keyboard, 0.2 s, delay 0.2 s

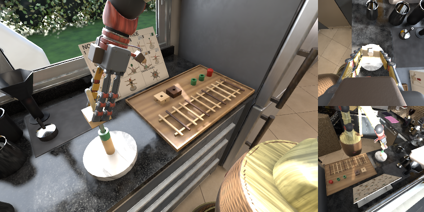R -176 298 329, -38 87 -31, -63 0 78, 57. Camera 536, -1 67 75, 100 1 0

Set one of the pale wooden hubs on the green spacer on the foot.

> f19 x11
